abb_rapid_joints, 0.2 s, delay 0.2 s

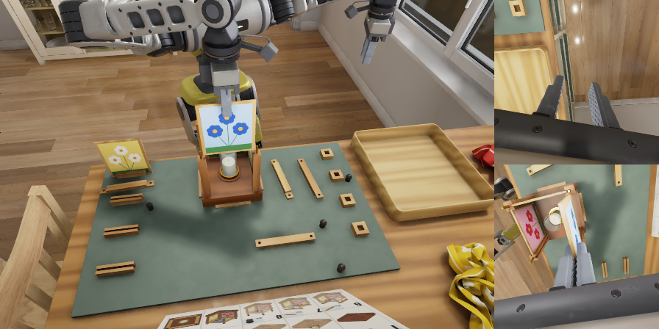R joints 127 37 -105 84 -62 102 -22, 460 -201 349, 0 0 -100, 93 -38 0, 3. L joints 126 70 -103 110 -72 105 -89, 370 329 283, 0 0 -100, -77 64 0, 36. Torso joints 411. Base. Camera 906 -411 732, -57 33 -75, 51 86 0
T_ROB_R: MoveAbsJ [127.0,37.5,-104.6,83.8,-62.1,101.9,-22.5], vmax, fine, tool0;
T_ROB_R: g_MoveTo 3.3;
T_ROB_L: MoveAbsJ [125.6,70.2,-103.0,110.1,-71.6,105.3,-88.8], vmax, fine, tool0;
T_ROB_L: g_MoveTo 35.7;
Set_torso [411.2];
Set_base [0.0,0.0,0.0];

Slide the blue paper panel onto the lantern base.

T_ROB_R: MoveAbsJ [126.3,38.1,-104.8,85.2,-62.7,100.8,-22.0], vmax, fine, tool0;
T_ROB_R: g_MoveTo 0.3;
